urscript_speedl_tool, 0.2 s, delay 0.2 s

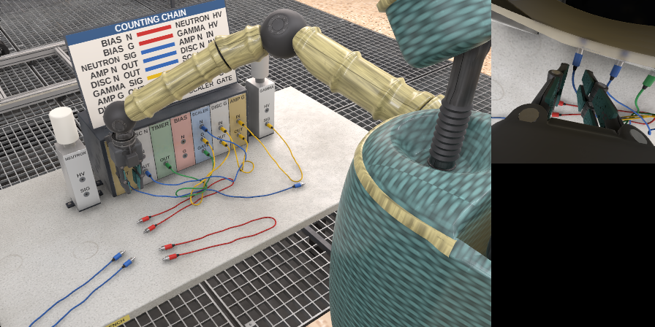R -360 883 1130, -4 100 6, 83 1 56, 27. Camera 961, -2 59 81, 100 3 0

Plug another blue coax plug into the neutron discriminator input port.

speedl(in_tool([-0.148, 0.263, -0.071, -0.11, -0.02, 1.11]), a=5)
rq_move(153)
